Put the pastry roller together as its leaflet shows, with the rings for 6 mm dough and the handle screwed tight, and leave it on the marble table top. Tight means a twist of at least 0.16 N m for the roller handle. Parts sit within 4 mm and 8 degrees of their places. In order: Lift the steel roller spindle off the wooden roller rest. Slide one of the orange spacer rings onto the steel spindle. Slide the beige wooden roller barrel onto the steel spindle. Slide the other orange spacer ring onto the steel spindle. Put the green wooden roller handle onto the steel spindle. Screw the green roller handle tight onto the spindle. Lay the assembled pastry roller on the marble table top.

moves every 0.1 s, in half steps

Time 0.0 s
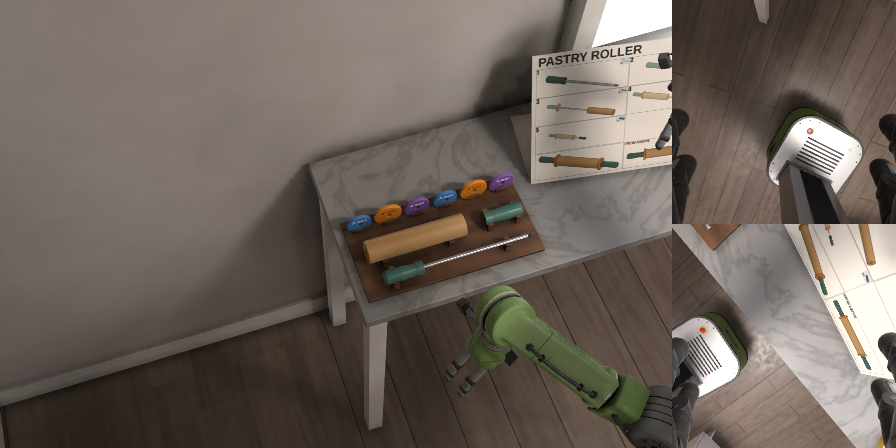C560 R650846502486599501534504594126t518426647i518574647m482574647r482426647e689814436 L557887397502599510580492560126t518574647i518426647m482426647r482574647e619849353

R504498498 L503498499
R504492498 L501492498
R502478497e499480502 L502478497e499482502
R502462497e499466502 L504464498e500466500
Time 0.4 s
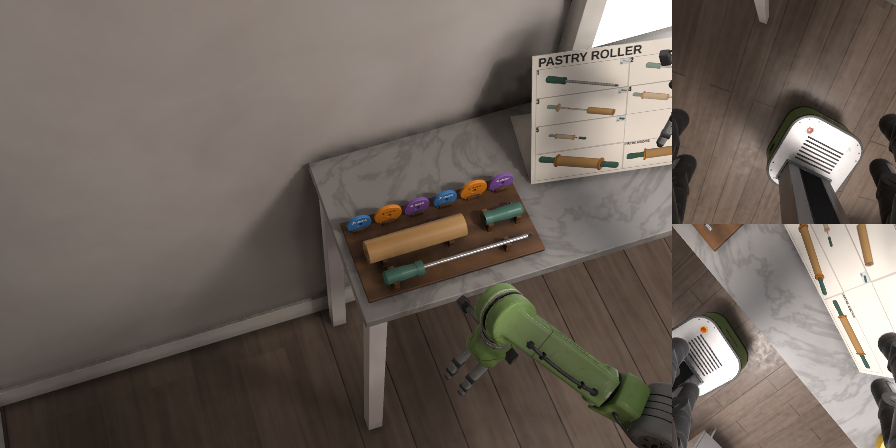C560 R650843502486599501534504594126t518426647i518574647m482574647r482426647e689812436 L557883397502599510580492560126t518574647i518426647m482426647r482574647e619847353

R502452497e499456502 L504452498e499456502
R505452496e501454503 L502452497e497456501
R505456496e502456501 L501454498e497458501
R504466498e500464500 L503464499e500462500
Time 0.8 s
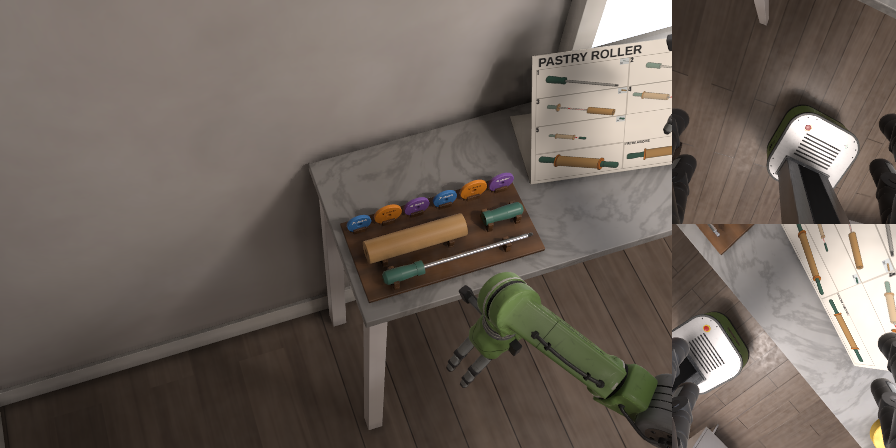C560 R650833501486599501534504594126t518426647i518574647m482574647r482426647e689802436 L557873397502599510580492560126t518574647i518426647m482426647r482574647e619837354

R501482498e500478500 L503482499e500478500
hold
hold
hold
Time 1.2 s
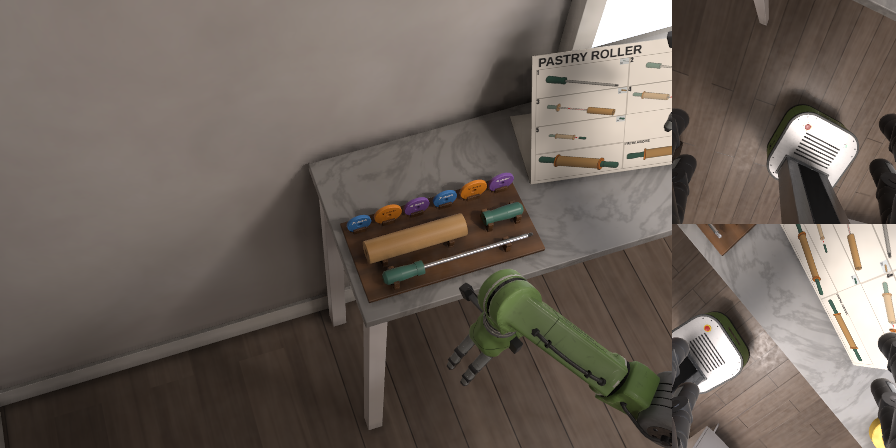C560 R650832502486599501534504594126t518426647i518574647m482574647r482426647e689799436 L557872397502599510580492560126t518574647i518426647m482426647r482574647e619834353

hold
hold
B501502501
B503508502
B506516503
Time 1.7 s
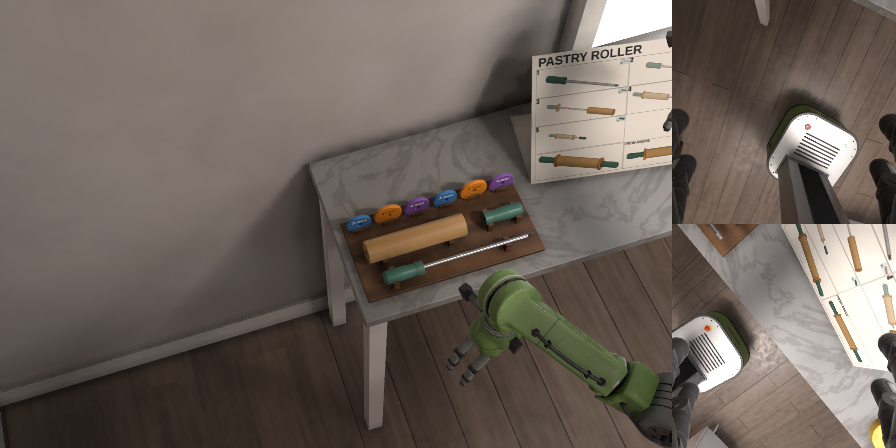C560 R649832502486599501533504594126t518426647i518574647m482574647r482426647e687799436 L556872396501599510580493560126t518574647i518426647m482426647r482574647e618834354

B510524504
B513531506
B515537508
B517543509
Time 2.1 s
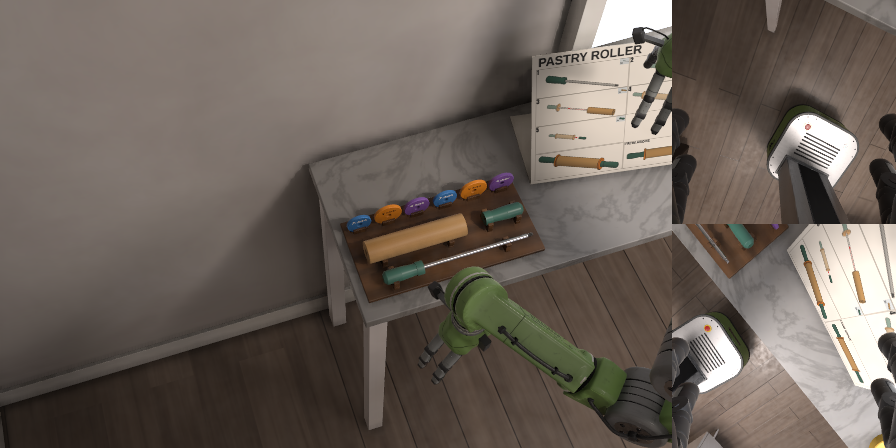C560 R632832505486599500532504595126t518426647i518574647m482574647r482426647e672799440 L541872398501599510579493561126t518574647i518426647m482426647r482574647e603834356

B519548510
L500498496 B520551511
B521554511
B522557512
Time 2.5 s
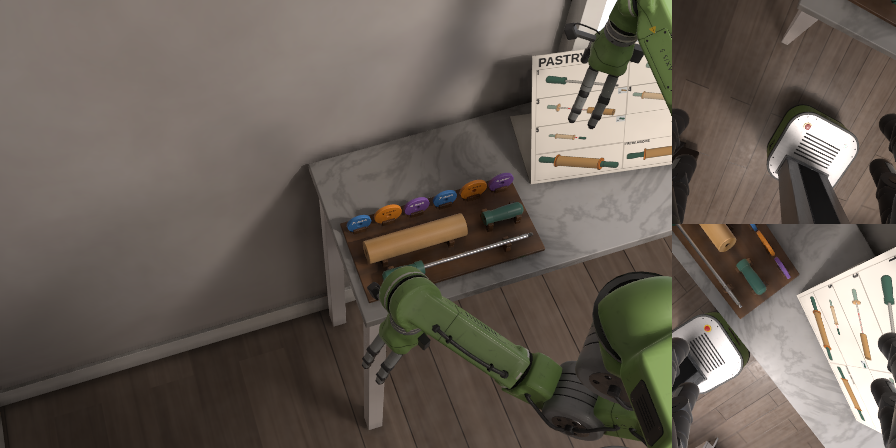C560 R603832508486599500529504596126t518426647i518574647m482574647r482426647e645799445 L515872398501599510577493564126t518574647i518426647m482426647r482574647e580834359

B523558512
B523559512
B522558512
B522557512
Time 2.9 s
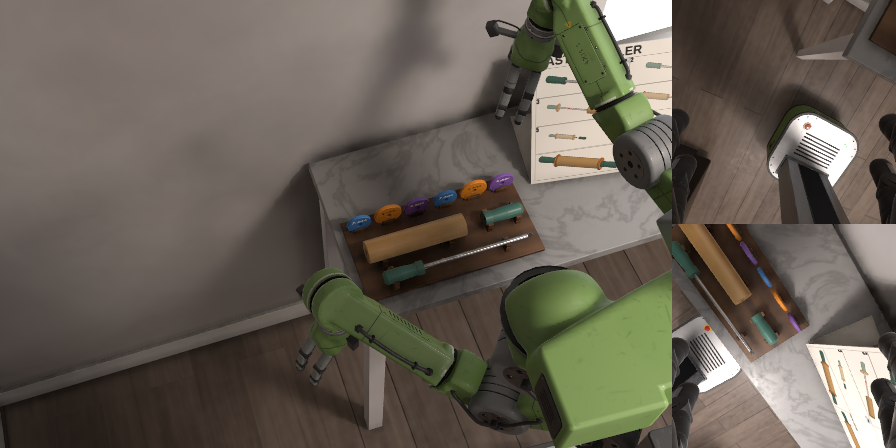C560 R569832511486599499525504597126t518426647i518574647m482574647r482426647e614799449 L486872398501599510574492567126t518574647i518426647m482426647r482574647e552834361

R506496495 B521554511
B520550510
B518545510
B516539509
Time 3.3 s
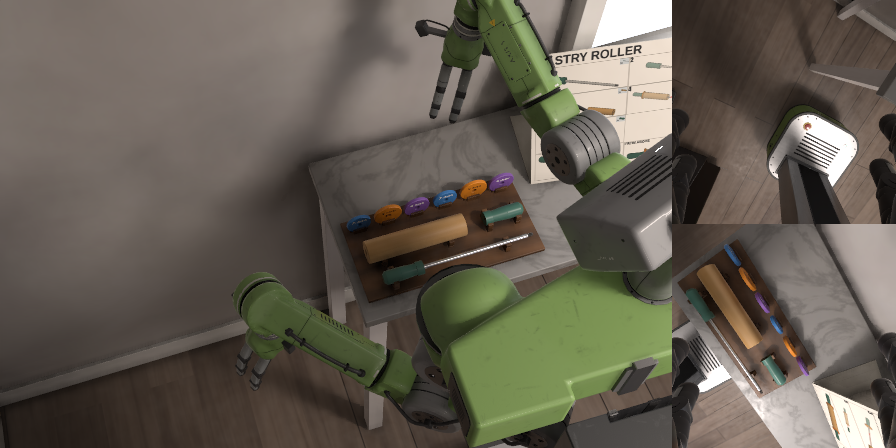C560 R540832512487599499522504597126t518426647i518574647m482574647r482426647e587799452 L460873397501599510572492569126t518574647i518426647m482426647r482574647e528834362

B514534507
B511528505
B508520504
B505512503
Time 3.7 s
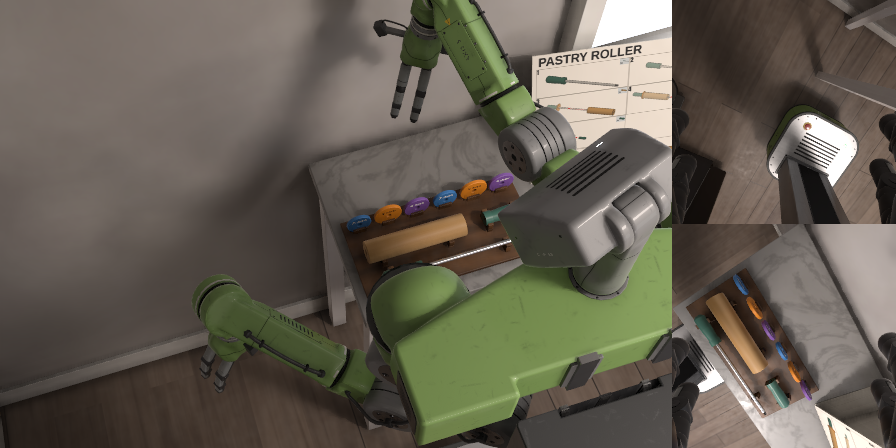C560 R523832513487599499520504598126t518426647i518574647m482574647r482426647e572799454 L446873396501599510571492570126t518574647i518426647m482426647r482574647e515834362

B502506502
hold
hold
hold
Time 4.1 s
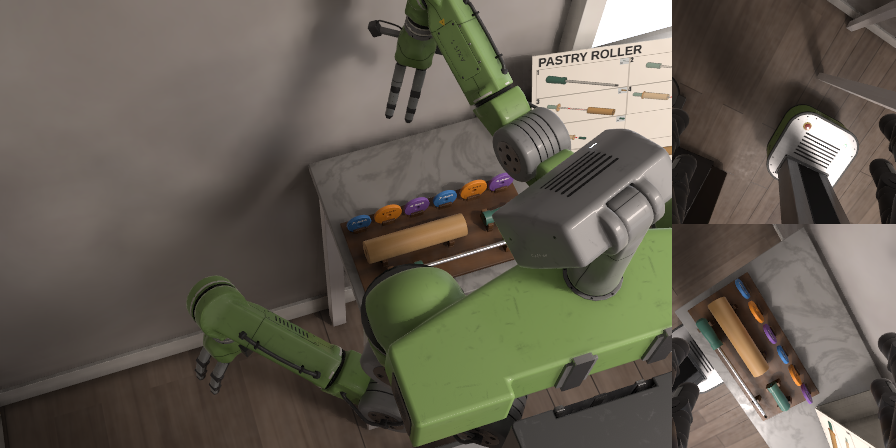C560 R522832513486599499520504598126t518426647i518574647m482574647r482426647e570799454 L445872396500599510570492571126t518574647i518426647m482426647r482574647e513834362

hold
hold
hold
hold
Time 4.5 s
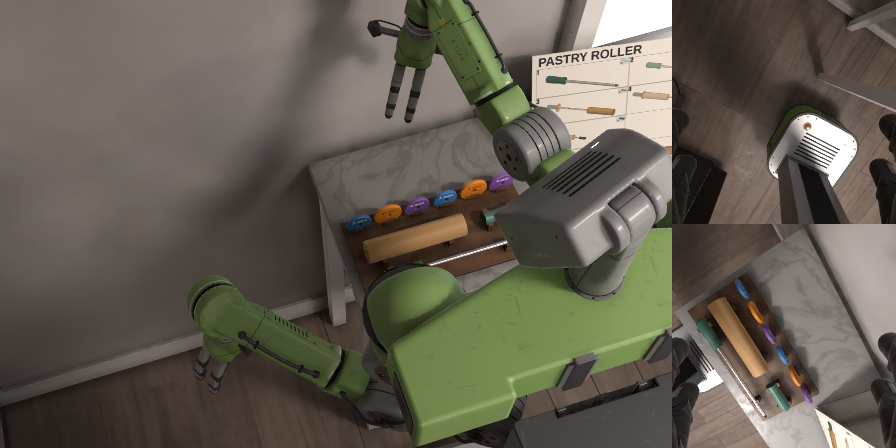C560 R522832513486599499520504598126t518426647i518574647m482574647r482426647e570799454 L444872396500599510570492571126t518574647i518426647m482426647r482574647e512834362

hold
hold
E493500
E470500
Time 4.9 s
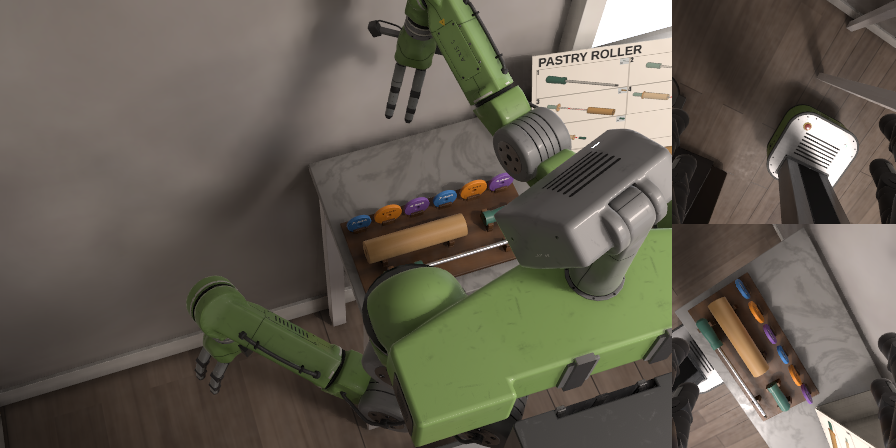C560 R522832513486599499520504598126t518426647i518574647m482574647r482426647e570799454 L445872396500599510570492571126t518574647i518426647m482426647r482574647e513834362

E440500
E416500
E411500
E428500
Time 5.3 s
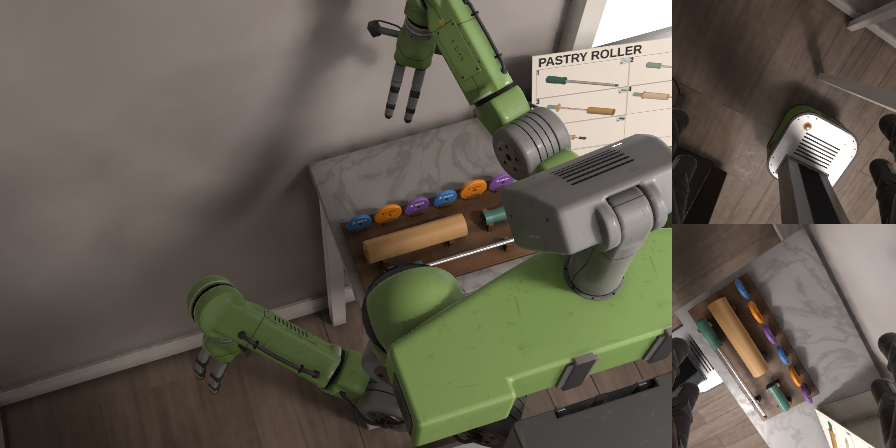C560 R522832513486599499520504598126t518426647i518574647m482574647r482426647e570799454 L444872396500599510570492571126t518574647i518426647m482426647r482574647e513834362

hold
hold
hold
hold
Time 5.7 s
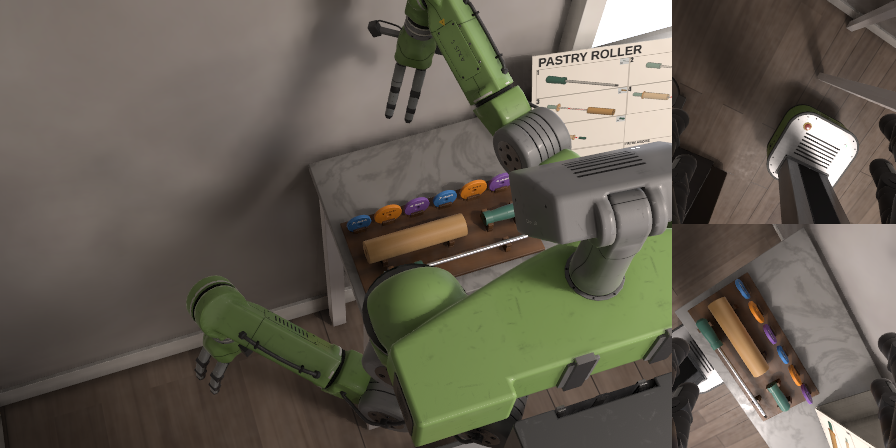C560 R522832513486599499520504598126t518426647i518574647m482574647r482426647e570799454 L445872396500599510570492571126t518574647i518426647m482426647r482574647e513834362

hold
hold
hold
R495516493511486488500t500505500i500495500m500495500r500505500 L499510512496504507500t500495500i500505500m500505500r500495500
R490532490522476476500t500510500i500490500m500490500r500510500 L499514514496506509500t500489500i500511500m500511500r500489500
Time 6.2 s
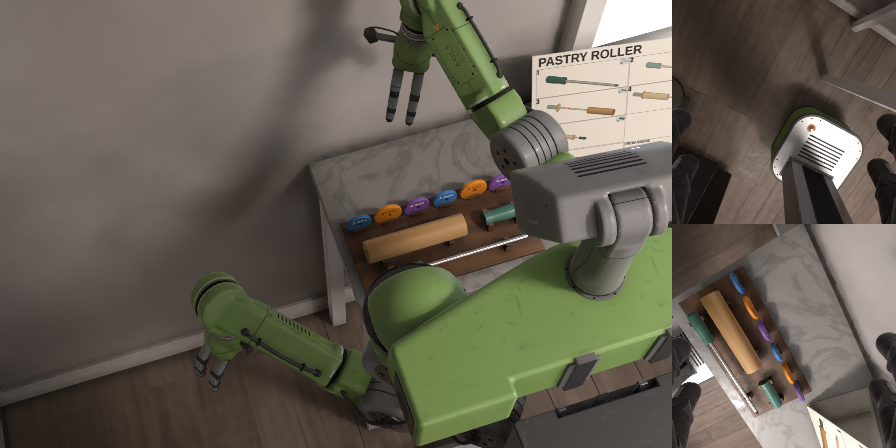C560 R521835512492600503513498599125t518430647i518570647m482570647r482430647e568800452 L444874397497600509572496569125t518571647i518430647m482430647r482570647e513835362

R492522492516482481500t500511500i500489500m500489500r500511500 L501506504t500489500i500512500m500512500r500488500
R497504495t500509500i500489500m500489500r500511500 Lt500491500i500511500m500511500r500489500
Rt500507500i500489500m500489500r500511500 L502498498500500500500t500493500i500511500m500511500r500489500
Rt500505500i500489500m500489500r500511500 Lt500495500i500511500m500511500r500489500
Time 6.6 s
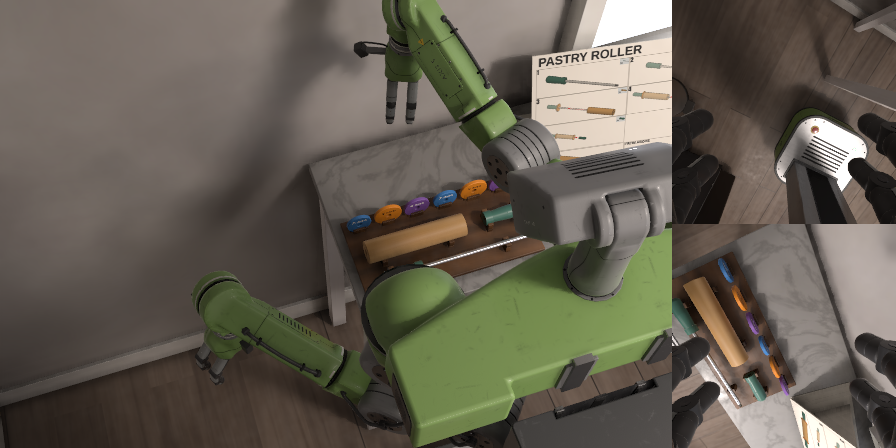C560 R520836512498600508508492599098t518442647i518556647m482556647r482444647e565801450 L444874397497600508572497569097t518558647i518445647m482445647r482555647e513836362

Rt500505500i500489500m500489500r500511500 Lt500495500i500511500m500511500r500489500
Rt500506500i500489500m500489500r500511500 L504498499t500493500i500511500m500511500r500489500
Rt500508500i500489500m500489500r500511500 Lt500492500i500511500m500511500r500489500
R503498495t500509500i500489500m500489500r500511500 Lt500492500i500512500m500512500r500488500
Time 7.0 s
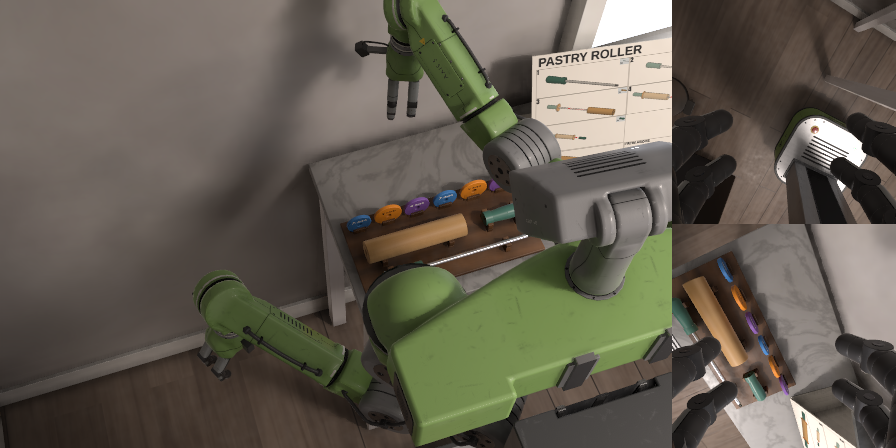C560 R520837512498600508508492599076t518450647i518542647m482542647r482458647e565801450 L444874398497600508572497569075t518549647i518458647m482458647r482542647e513836362

Rt500509500i500489500m500489500r500511500 Lt500491500i500512500m500512500r500488500
Rt500509500i500488500m500488500r500512500 Lt500491500i500512500m500512500r500488500
R505498497t500508500i500488500m500488500r500512500 Lt500491500i500505500m500505500r500495500
Rt500510500i500487500m500487500r500513500 Lt500490500i500505500m500505500r500495500
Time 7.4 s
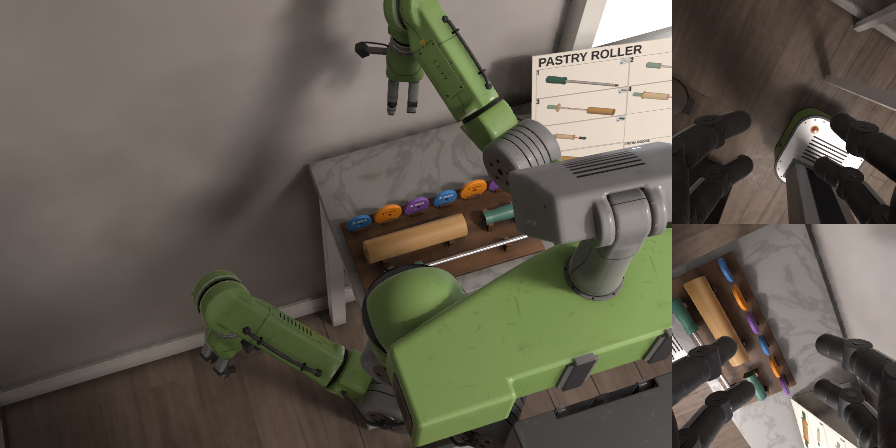C560 R520836512498600508508492599051t518461647i518528647m482528647r482472647e566802449 L444874398497600508572497569052t518538647i518469647m482469647r482531647e513836362

Rt500512499i500494499m500494499r500506499 Lt500492500i500501500m500501500r500499500
Rt500512499i500494499m500494499r500506499e500498502 Lt500490497i500518495m500518495r500482495e493510503
Rt500512500 Lt500497500i500501500m500501500r500499500
Rt500503499i500493498m500493498r500507498 Lt500495499i500506499m500506499r500494499
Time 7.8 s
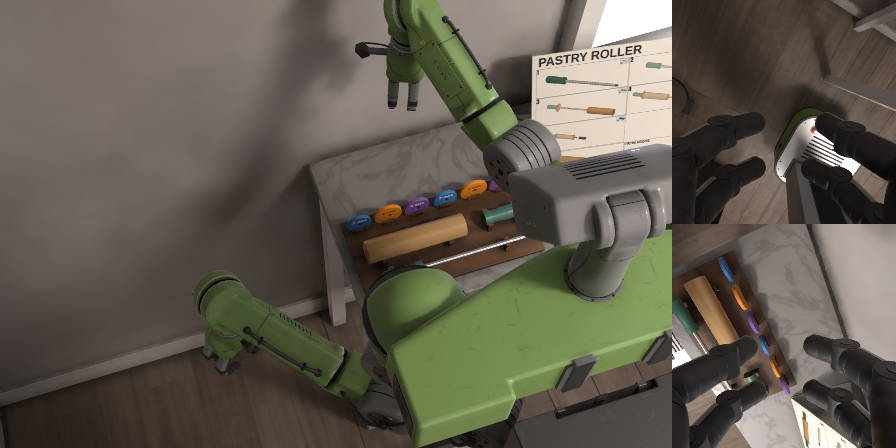C560 R520837512498600508508492599029t518477647i518521646m482521646r482479646e566802449 L444874398497600508572497569035t518529646i518477646m482477646r482523646e513838362

Rt500512496i500478492m500478492r500522492 Lt500499501i500493502m500493502r500507502
Rt500503500i500500501m500500501r500500501
Rt500508498i500493498m500493498r500507498
Rt500498502i500511504m500511504r500489504
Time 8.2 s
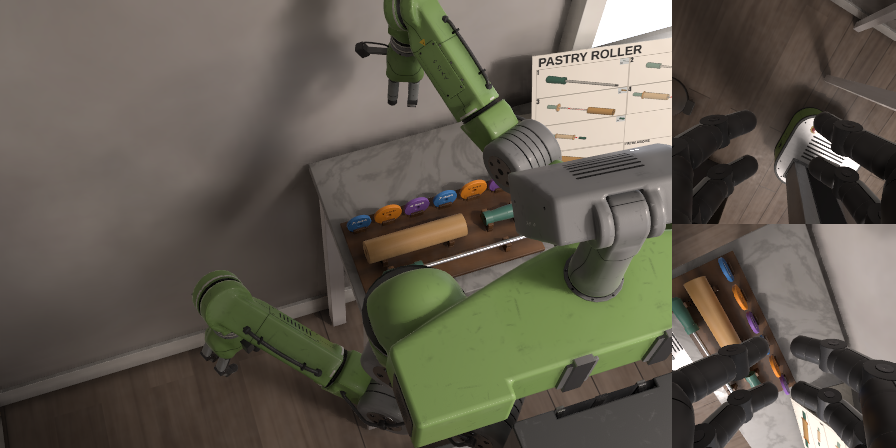C560 R520836512498600508508492599012t518484644i518511644m482511644r482489644e566802449 L444874398497600508572497569039t518528646i518473647m482473647r482527647e513837362

hold
L502502500500502502500
R502500500 L499512512494506507500
R498506502503496497500 L495526530491510514500
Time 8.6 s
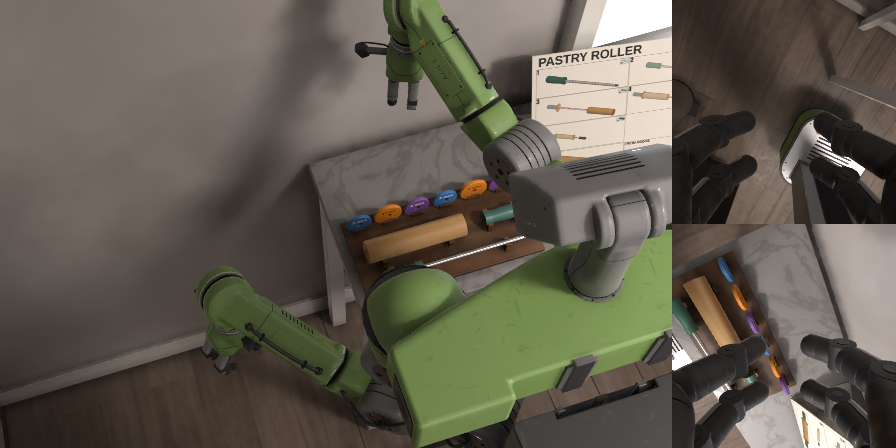C560 R520837512498600508507492599023t518481646i518520647m482520647r482480647e566802449 L444876400493600506575501567039t518528646i518472647m482472647r482528647e513838362

R490526498517476479500 L491542551488516528500
R485546493533458460500 L489552569489520541500
R487546493539450453500e477528466 L491550578496520546500e523540489
R493538496539446451500 L495540579504518546500
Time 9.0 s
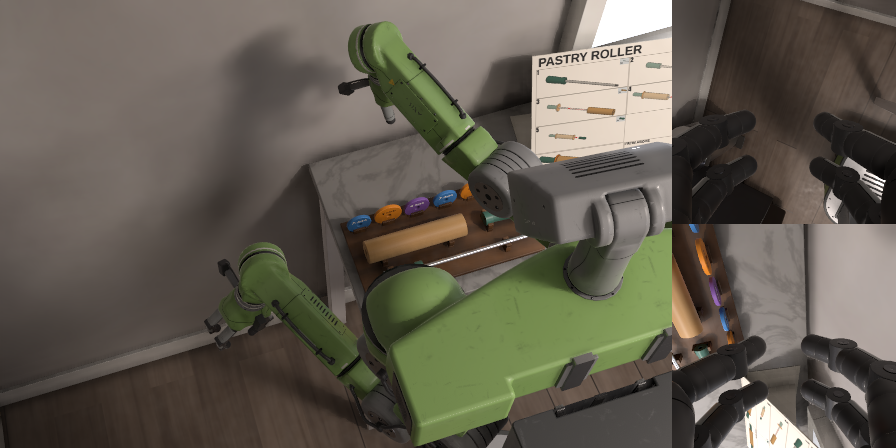C560 R518845513520592533472473592024t518481646i518520647m482520647r482480647e560807441 L440887415465594502579528555039t518528646i518472647m482472647r482528647e515847362

R496530501537444451500 L499530578510518545500
R501526506536446450500e492570453 L504522575516518547500e513516487
R501518513534446450500 L509514570521516544500
R503518515530446447500 L512508564524518540500
